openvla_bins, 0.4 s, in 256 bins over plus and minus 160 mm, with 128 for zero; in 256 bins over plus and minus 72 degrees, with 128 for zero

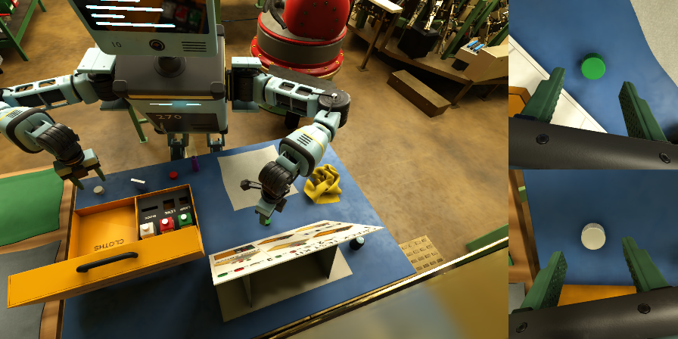R -565 42 864, -5 61 79, 83 -41 37, 59. L 46 149 830, -5 60 80, 52 -66 54, 58. Base. Camera 812, 6 -60 -80

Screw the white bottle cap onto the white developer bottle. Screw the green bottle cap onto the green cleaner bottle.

127 136 139 128 127 128 119 127 137 140 128 128 128 119 128 128 128
